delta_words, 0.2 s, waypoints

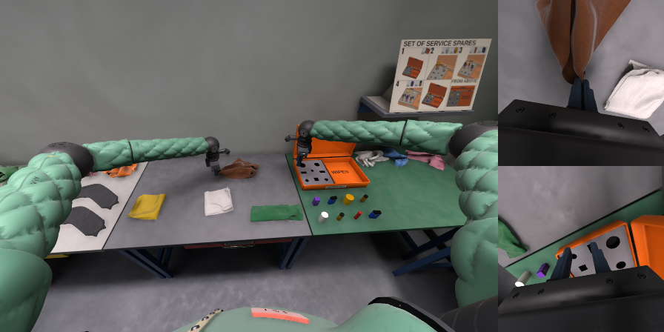R 278 639 684, 0 100 0, 17 0 98, 35. L -194 724 674, 0 100 0, 28 0 -96, 3. Base. Head -5 44. Camera 1581, 0 70 71, 100 0 0

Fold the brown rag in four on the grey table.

R right 0 L left 29 down 1 near 10 tipnear 1 cw 1 close 2 B500500500 E499500
